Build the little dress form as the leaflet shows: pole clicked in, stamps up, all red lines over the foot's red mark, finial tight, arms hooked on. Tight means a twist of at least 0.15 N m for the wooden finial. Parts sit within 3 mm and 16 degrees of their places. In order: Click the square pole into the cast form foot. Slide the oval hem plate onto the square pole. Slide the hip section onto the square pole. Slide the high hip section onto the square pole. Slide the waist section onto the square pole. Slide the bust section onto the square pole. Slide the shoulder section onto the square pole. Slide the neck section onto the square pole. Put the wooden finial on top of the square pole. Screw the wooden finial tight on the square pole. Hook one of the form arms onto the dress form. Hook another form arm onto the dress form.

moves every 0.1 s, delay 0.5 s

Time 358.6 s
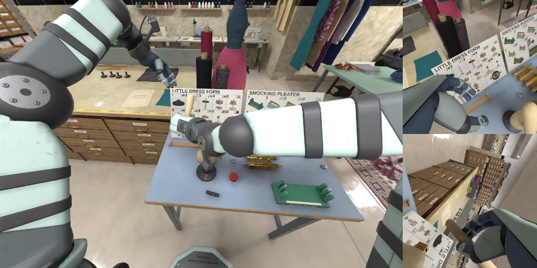C545 R488574335509552585402490516012t513526604i520551605m505551605r492536547e568514267 L476551359545581463488464408039t513486604i520435605m505435605r492466555e445523285 E505544

hold
hold
hold
hold
hold
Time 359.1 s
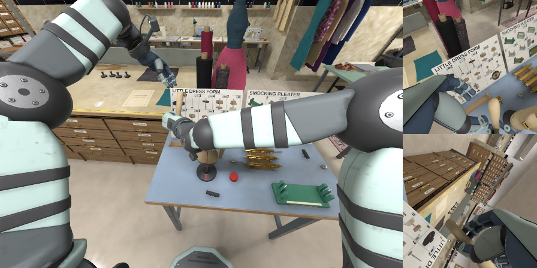C545 R480579347512540591402491517012t513526604i520551605m505551605r492536547e554520276 L476551359545581463488464408039t513486604i520435605m505435605r492466555e445522285 E505544

L501500497
L501500497
hold
hold
L505507496499501498500
L510515494498501496500
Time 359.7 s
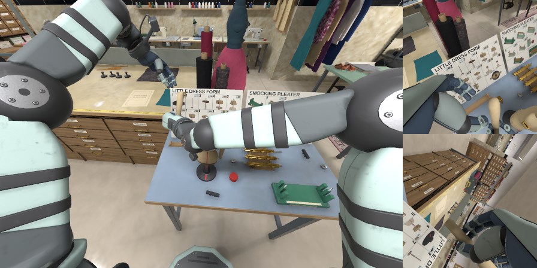C545 R480579347512540591402491516012t513526604i520551605m505551605r492536547e554521276 L476551359545581463488464408039t513486604i520435605m505435605r492466555e445523285 E505544

L511518493497501496500
L511516492498501497500
L510513492
L508511492
L507509493
